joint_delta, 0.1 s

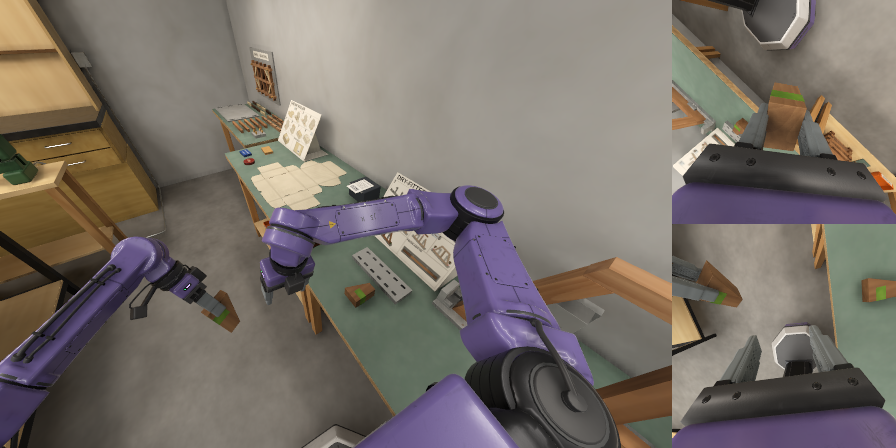R joints 97 43 93 123 58 100 48, 426 -68 304, 19 15 -97, 5 -99 -14, 69. L joints 69 32 111 76 -44 -116 23, 531 106 204, -29 -35 -89, 78 45 -44, 42. Torso joints 756. Base. Head -28 42. Camera 124 -40 758, 66 -35 -67, -47 -88 0

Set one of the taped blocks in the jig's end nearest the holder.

R504497500496504513509500 L504499498502495497497490 B500500500
